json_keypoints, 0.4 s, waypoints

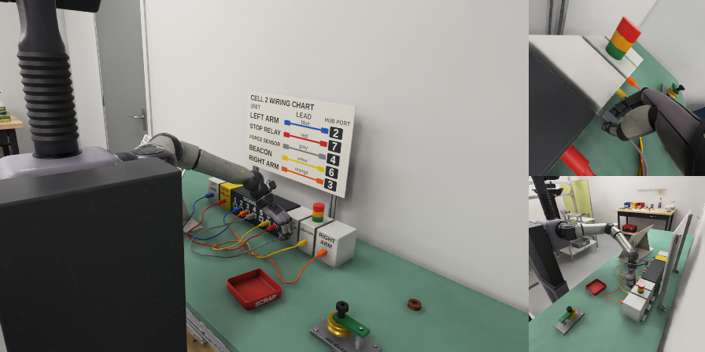R 141 -623 46, 1 -21 -98, -99 -11 1, 12, tips 13 26 105, 17 50 106, 4 51 105, -10 45 102. Base. Camera -574 106 585, 71 -63 -32, -65 -76 4
{"arm": {"points": [139.8, -597.0, 163.6, 156.9, -620.8, 46.2, 125.2, -624.4, 46.6], "thumb": [13.4, 25.9, 104.6], "index": [17.2, 50.1, 106.0], "middle": [3.6, 50.8, 104.8], "ring": [-10.4, 45.2, 102.4]}, "base": [0.0, 0.0, 0.000]}

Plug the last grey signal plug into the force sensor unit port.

{"arm": {"points": [139.9, -602.3, 163.6, 151.2, -626.8, 46.3, 131.0, -629.1, 46.5], "thumb": [14.6, 44.6, 98.4], "index": [16.7, 37.2, 101.6], "middle": [3.7, 47.5, 103.6], "ring": [-10.6, 42.4, 100.9]}, "base": [0.1, -0.2, 0.000]}
